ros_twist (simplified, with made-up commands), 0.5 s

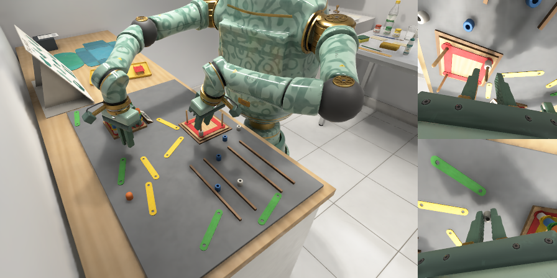R 622 -87 58, 1 -1 -100, 23 -97 1, 14. L 412 31 78, -1 -36 -93, 100 -3 0, 30. Base. Camera 858 525 550, -54 -56 -63, -71 70 -2

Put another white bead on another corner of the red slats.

right_twist: {linear: {x: -0.127, y: 0.011, z: 0.069}, angular: {x: 0.00, y: 0.00, z: 0.15}}
right_gripper: {position: 0.008}
left_twist: {linear: {x: 0.045, y: 0.131, z: 0.035}, angular: {x: 0.19, y: 0.03, z: 0.67}}
left_gripper: {position: 0.033}
cmd_vel: {linear: {x: 0.000, y: 0.000}, angular: {z: 0.000}}
